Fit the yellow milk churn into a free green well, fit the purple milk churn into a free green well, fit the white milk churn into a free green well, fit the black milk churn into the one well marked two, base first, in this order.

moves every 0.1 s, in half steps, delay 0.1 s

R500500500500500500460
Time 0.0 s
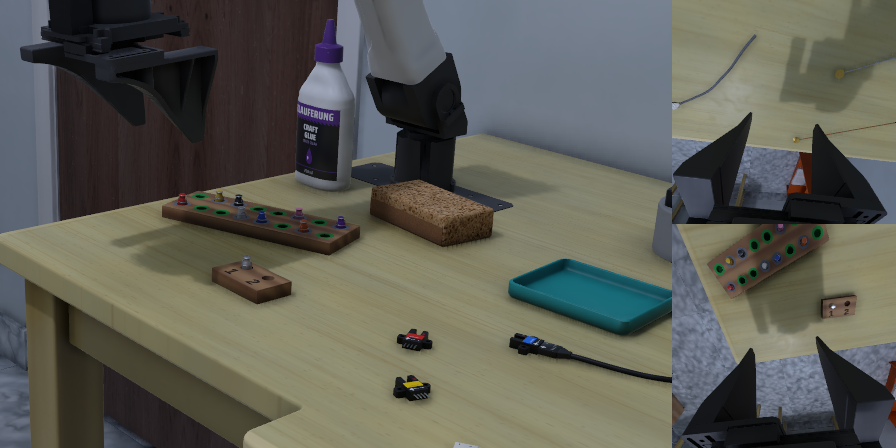C518 R468558477501600501570499428075 L571557371501600501570501428075

R500502509499512506460
R499504524497532514460
R502506537494548521476
R503506544492554525500
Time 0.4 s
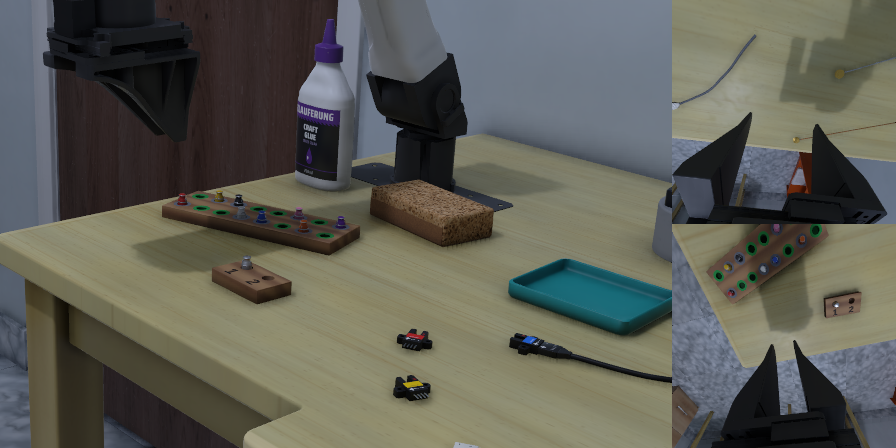C518 R468559479497600501561502421016 L571557371501600501570501428075

R506508547491558527500
R507514548492560530500
R508520551492562530500
R509524554492564530500
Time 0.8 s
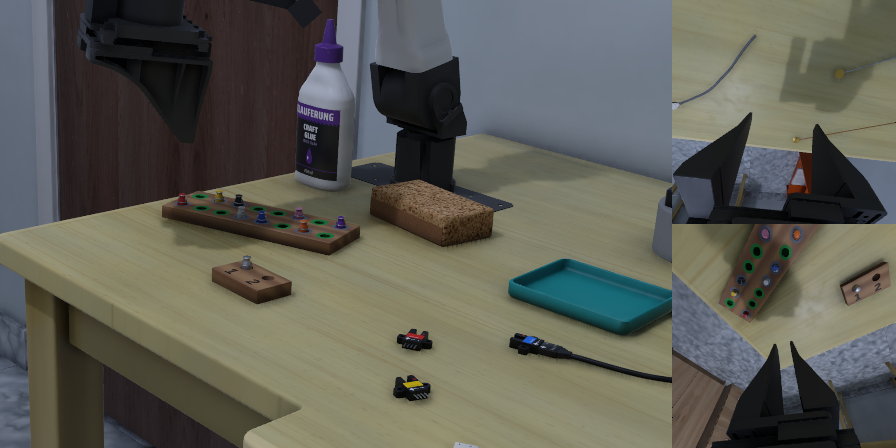C518 R469561486483599500533505406016 L571557371501600501570501428075

R507524553492564530500
R507524553492564530500
R508524551492562530500
R506524550493560528500
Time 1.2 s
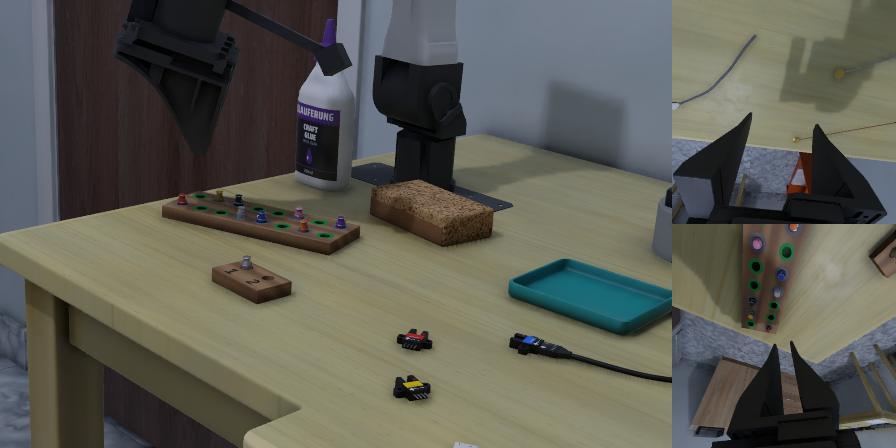C518 R471565495467594506493503400016 L571557371501600501570501428075

R508524542491556527500
R508522533492552525500
R508520529493546523500
R506518523494542521500
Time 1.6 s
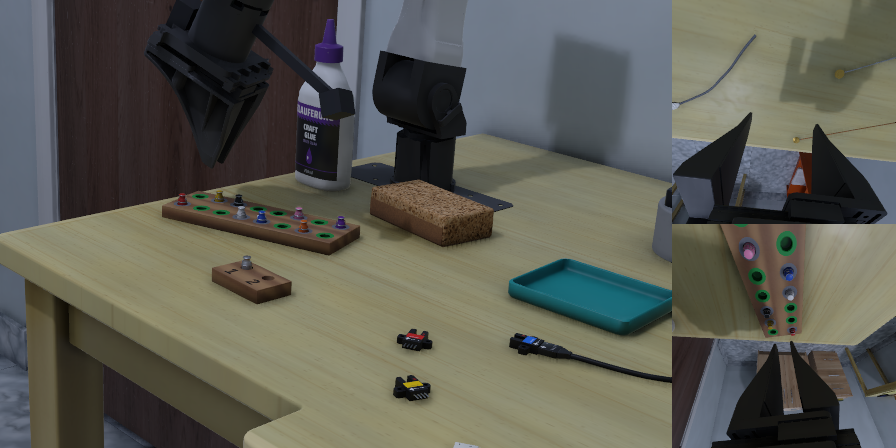C518 R473570504455588517455494411016 L571557371501600501570501428075

R505520518496534518500
R504520511499524511500
R502516505
R499510502
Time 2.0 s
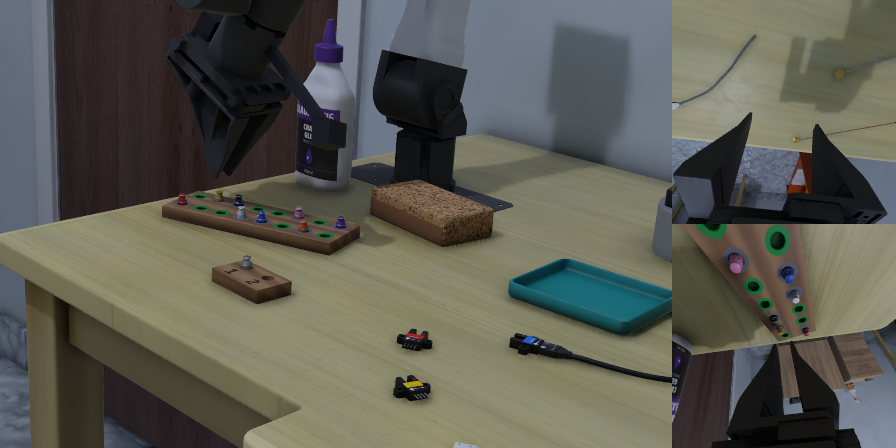C518 R475573507452584524439488422016 L571557371501600501570501428075

hold
hold
hold
R496508503501510503500
R491510504501518503500
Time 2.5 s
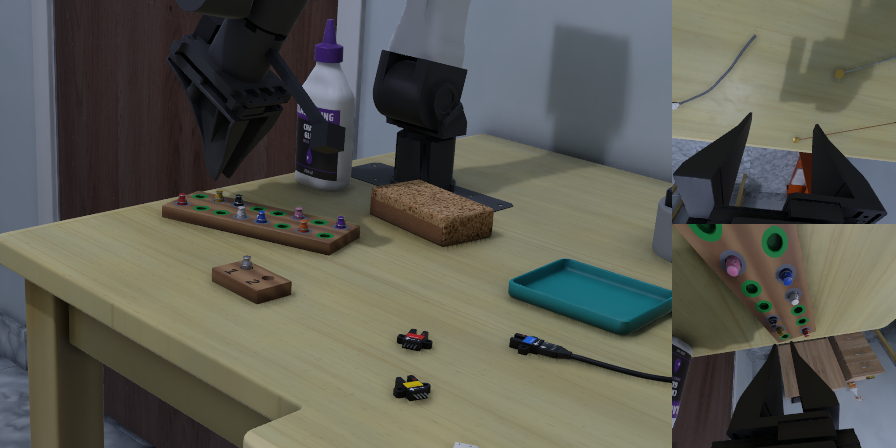C518 R474574507452584525438487422016 L571557371501600501570501428075

R495516506502516501500
R500516504504508497500
R501518503504508496500
R500520504504512496500
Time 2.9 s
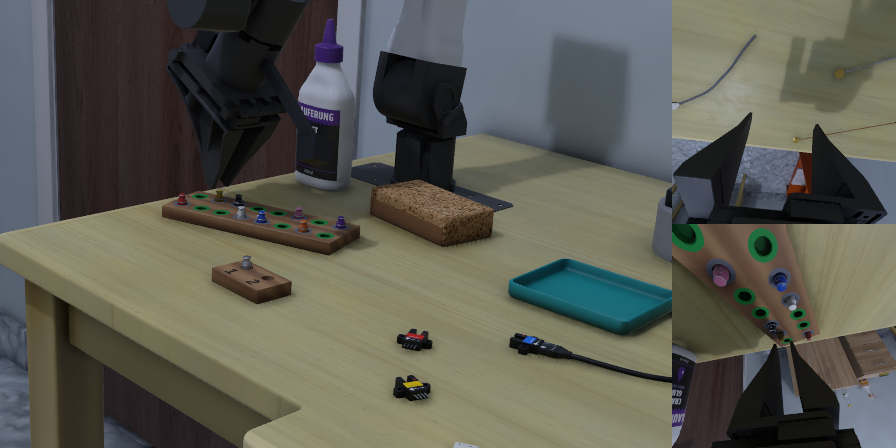C518 R474576507454584528433488427016 L571557371501600501570501428075

R499516502503512499500
R497508501502510501500
hold
R497502501
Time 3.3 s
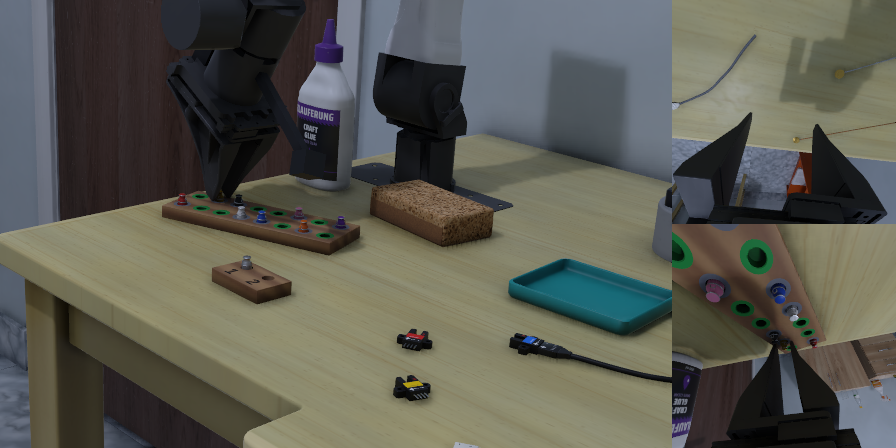C518 R474579508457584532428490431016 L571557371501600501570501428075

hold
R497502501
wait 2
R497502501502502501495
hold
R496502498502502501497
hold
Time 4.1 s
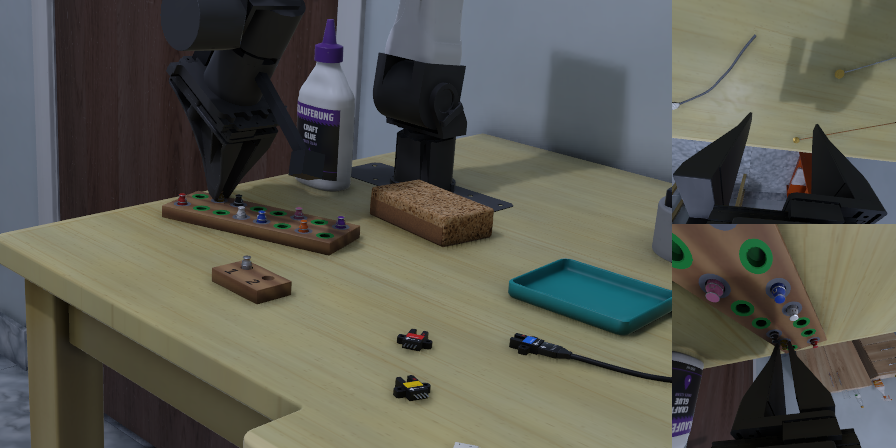C518 R474579508458584533427490432011 L571557371501600501570501428075

R497502501500502500497
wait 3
R496494498499500502500
R496488498
R496478498498500504500
R492470498
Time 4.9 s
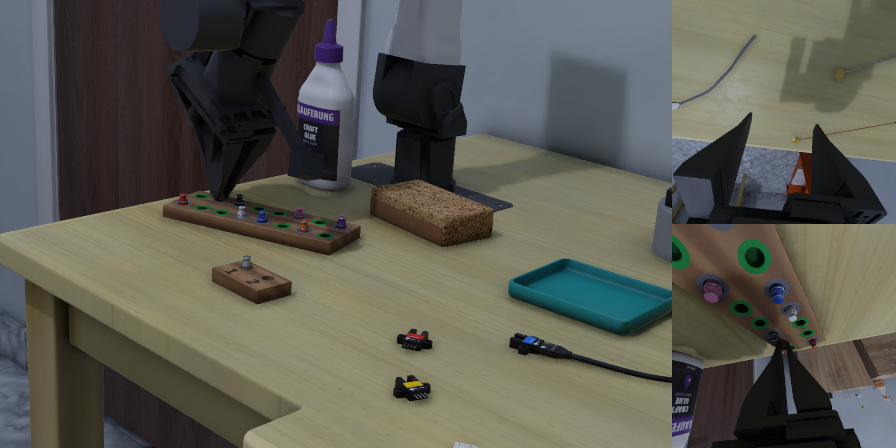C518 R474579508458584533427491432007 L571557371501600501570501428075

R481468502496498504500
R471474505493494505500
R470486512494492504500
R476498513496490503500
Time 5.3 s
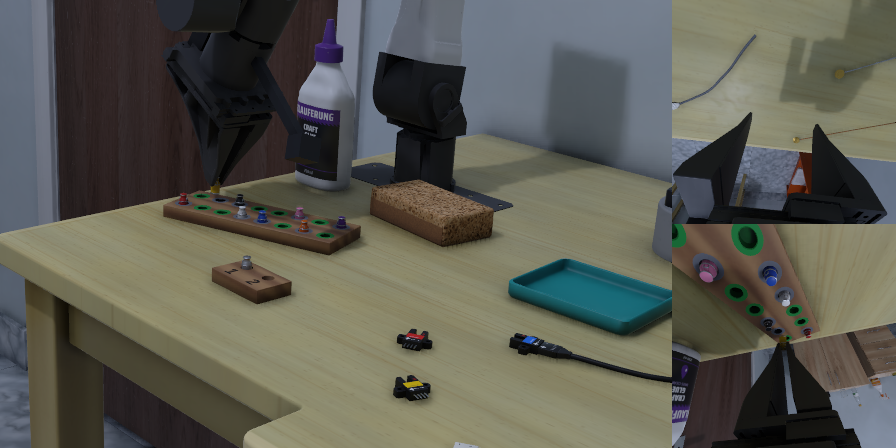C518 R472575509457584531428489431007 L571557371501600501570501428075

R487510513502492501500
R496518513504498500500
R499514511
hold
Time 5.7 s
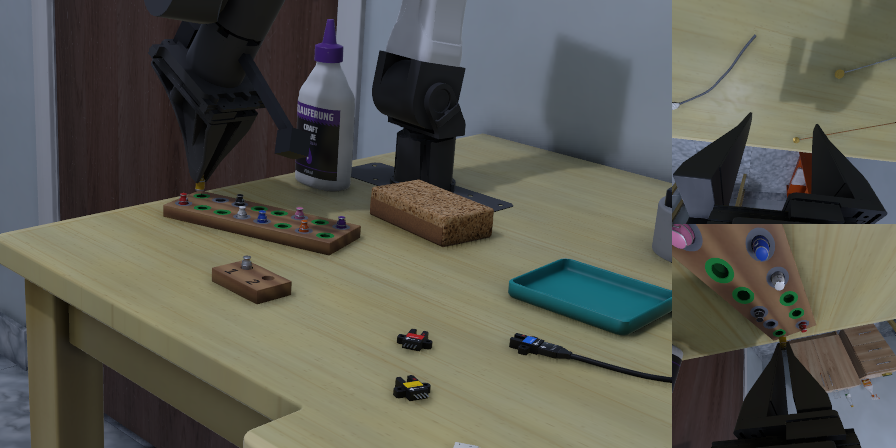C518 R469576511454584529431488428007 L571557371501600501570501428075

hold
R500506504503500499500
hold
hold
R500506504503500499500
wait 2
R500500500500500500500
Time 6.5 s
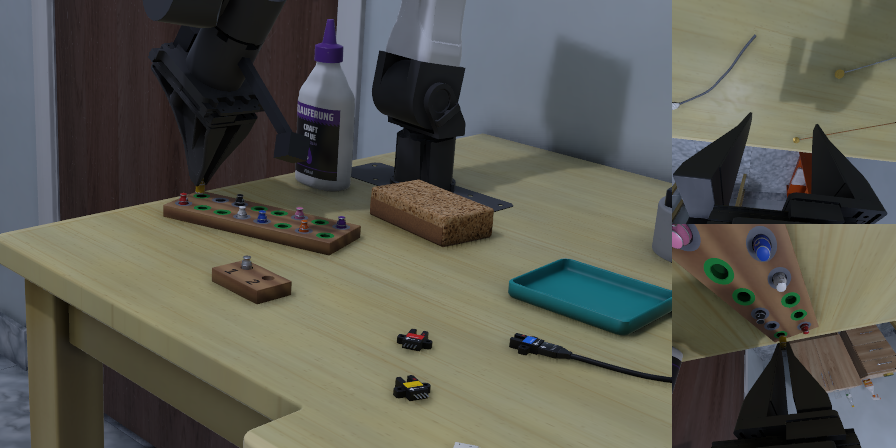C518 R469577511455584530431488428007 L571557371501600501570501428075

R502498496498498499500
R501502498499498497500
R501506498502498496500
R503510499503498495500
R502512501503502495500
R501514498500508496500
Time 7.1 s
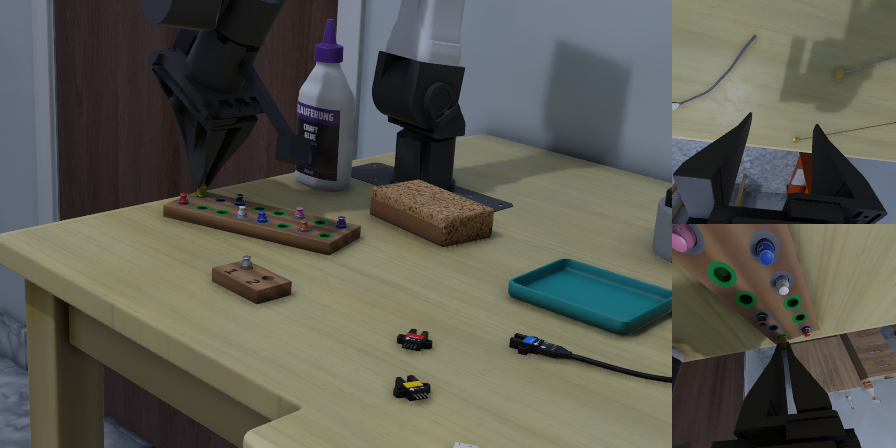C518 R469577511456585530431490428007 L571557371501600501570501428075

R501518498499514497500
hold
hold
R501508498499504497500
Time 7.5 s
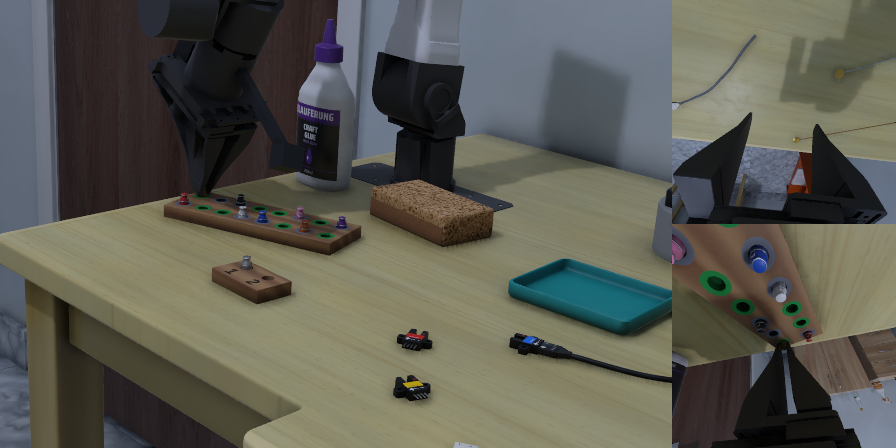C518 R469579511458585532428490432007 L571557371501600501570501428075

hold
hold
R500508496499502497509
hold
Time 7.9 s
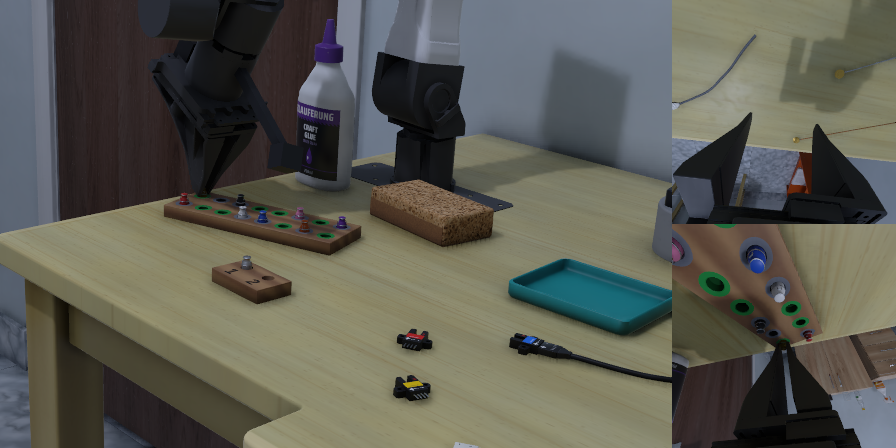C518 R469579511458585532427490432007 L571557371501600501570501428075

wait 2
R503506499
R501488498498502499500
R504472496497498501500
R522470487500486500500
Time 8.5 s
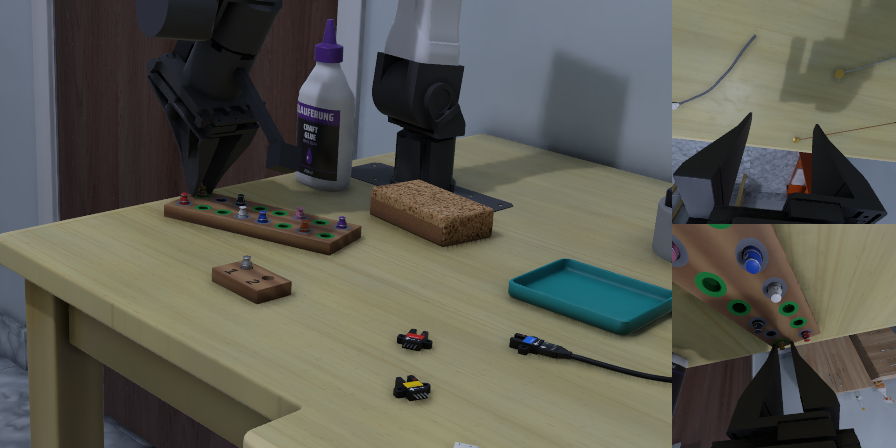C518 R469579511458585532427490432016 L571557371501600501570501428075

R542474478500474500500
R557484466500466500500
R566494466501466503500
R577502462502466501500
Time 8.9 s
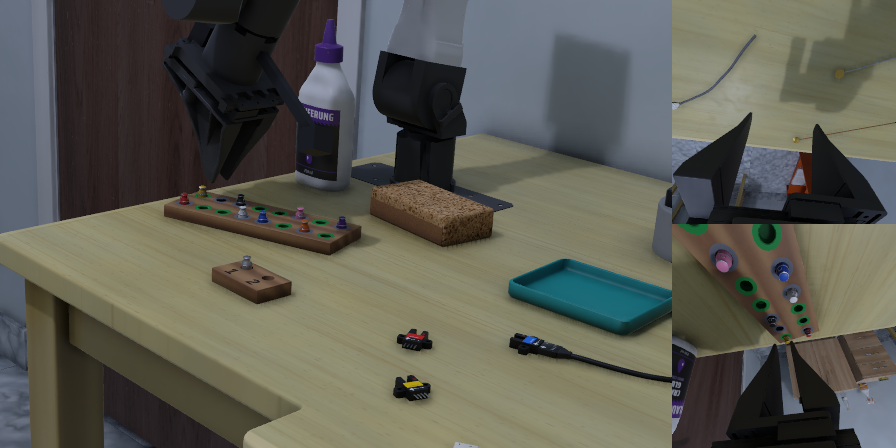C518 R475574507454585527436490424016 L571557371501600501570501428075

R581504462503468499500
R580502460503468499500
R578500460502466501500
R571500460502466501500
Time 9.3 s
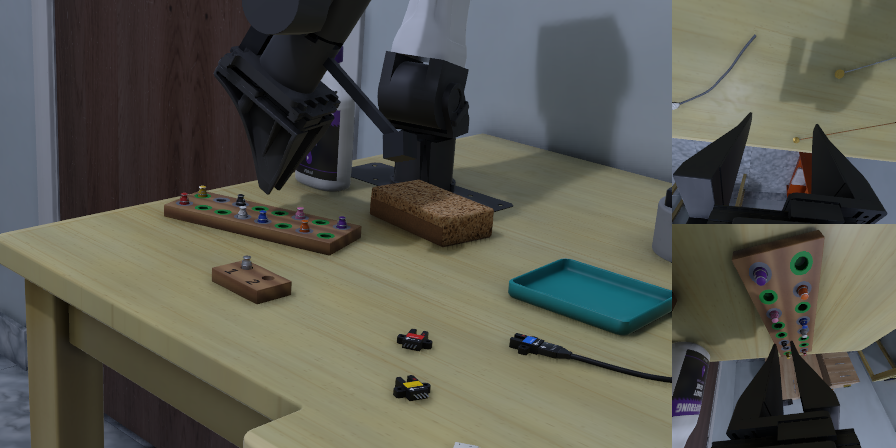C518 R490574499450585516454490412016 L571557371501600501570501428075

R566500461502466501500
R553502470503466504500
R541504480503466504500
R524512492504476502500
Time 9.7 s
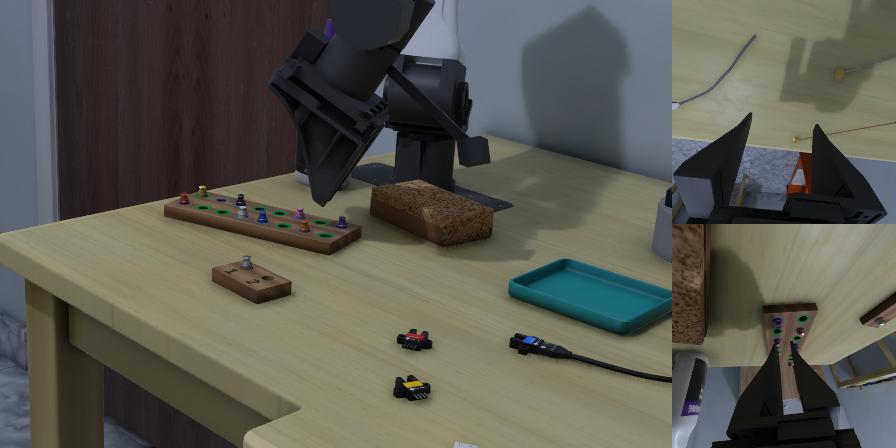C518 R502574491448585505474489404016 L571557371501600501570501428075

R511516501504488502500
R503514504504494502500
hold
hold
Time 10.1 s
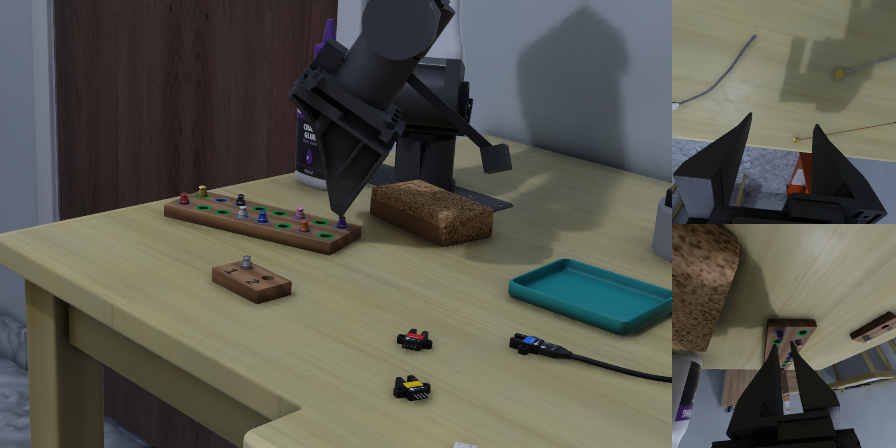C518 R505576490447585501483491402016 L571557371501600501570501428075

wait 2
R502504501504496500500
R504506502506496496500
R504510502504504496500
R503514499502512496500
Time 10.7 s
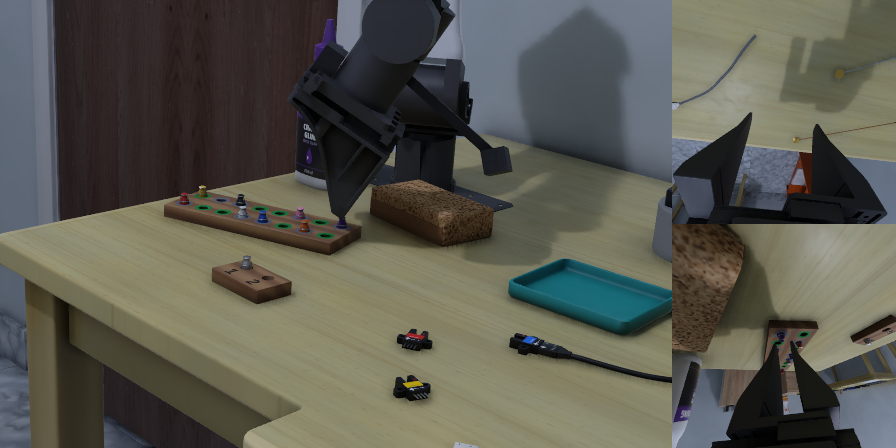C518 R505577490447585501484492402016 L571557371501600501570501428075

R501514498501514498500
R501510498501512498500
R501506498500508500500
R499502497
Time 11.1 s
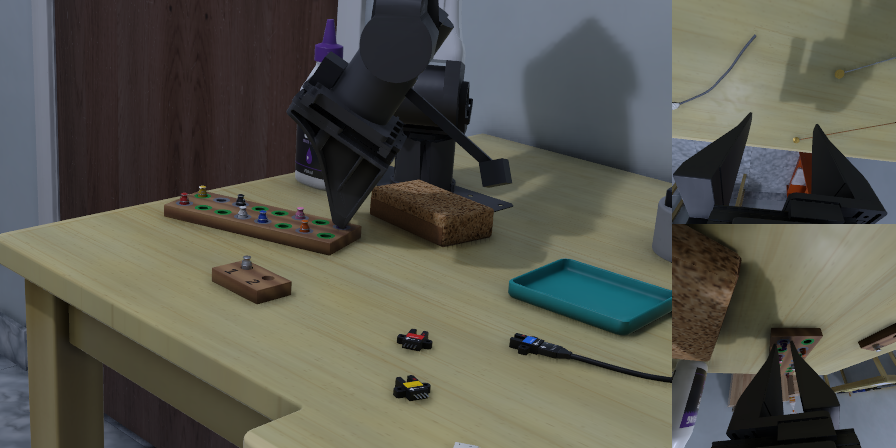C518 R506579490449586506478494403016 L571557371501600501570501428075

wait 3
R496502498
R494500499501504503500
hold
hold
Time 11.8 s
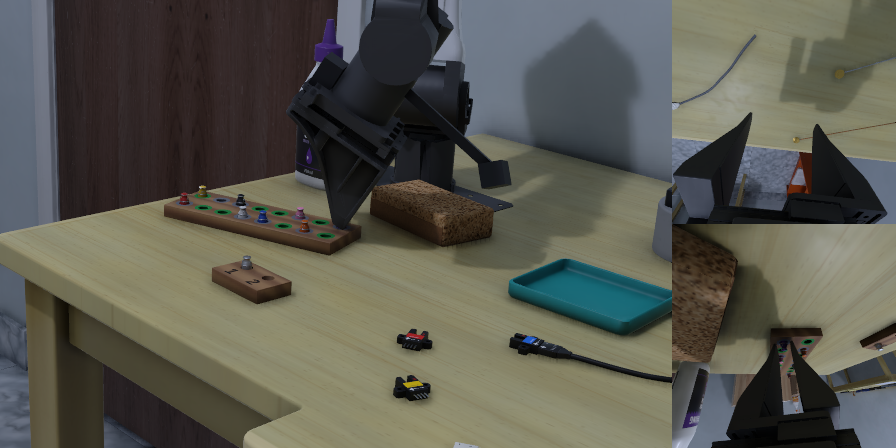C518 R506579490449586507476494403016 L571557371501600501570501428075

hold
hold
hold
hold
R494500499501504503500
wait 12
R496500498
hold
hold
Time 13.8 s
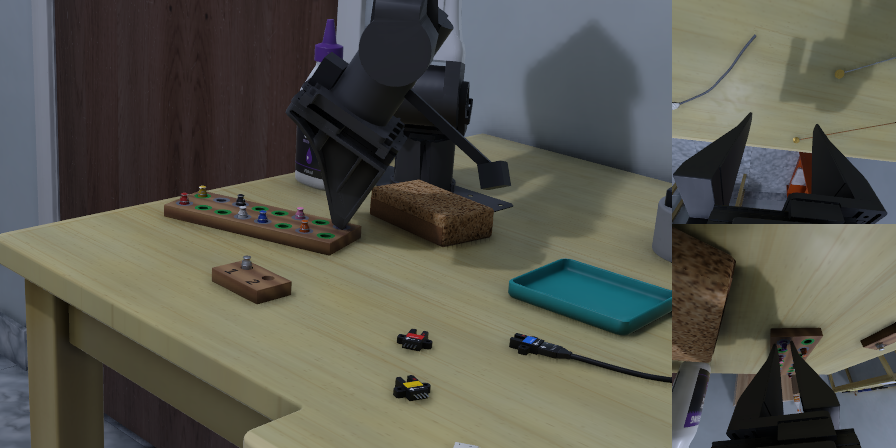C518 R506579490449586508475494403016 L571557371501600501570501428075

hold
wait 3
R496500498501502503495
hold
R496500500501502503497
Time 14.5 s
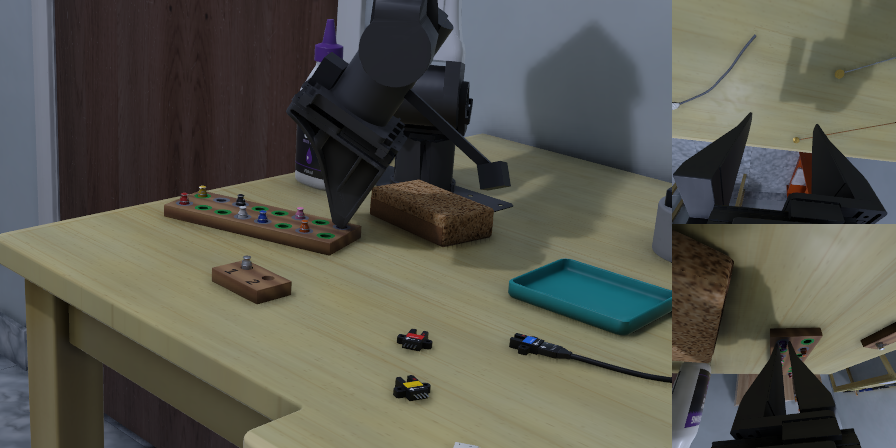C518 R506579490449586508475494403011 L571557371501600501570501428075

hold
R496500498501502503497
hold
R496500500
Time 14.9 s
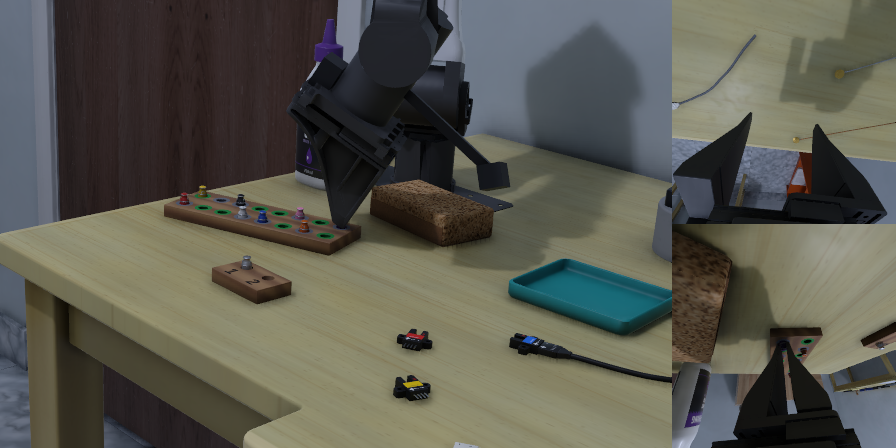C518 R506579490449586508474494404007 L571557371501600501570501428075

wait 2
R497494496498500504500
R497486492496500503500
R497476492
R496470494
R488474501493502501500
R479484507
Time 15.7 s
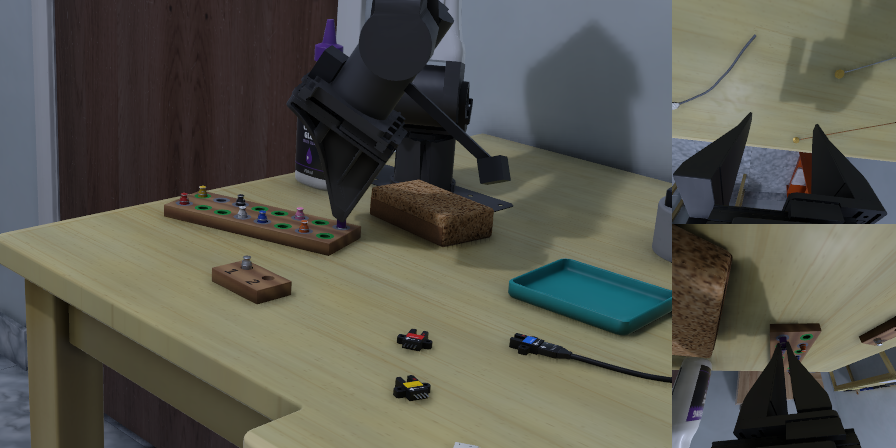C518 R506578490449586509474494404007 L571557371501600501570501428075

R474492512494500499500
R476500513494498499500
R482508513498498499500
R488514510504500502500
